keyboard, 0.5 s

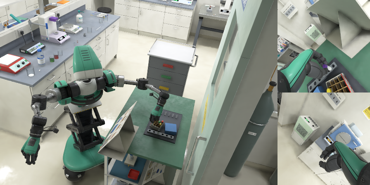R -479 1105 827, -10 99 -11, -11 -12 -99, 10, tips 15 33 124, 21 57 126, 4 59 126, -10 43 56, -22 41 51. L 227 1266 1393, -2 100 -1, 50 2 87, 8, tips 15 -35 124, 24 -58 125, 6 -58 125, -10 -42 57, -22 -41 51. Base. Camera 1386, 5 58 81, 100 -9 0

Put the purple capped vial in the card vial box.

R> x1 L> d20 f27 w27 x8
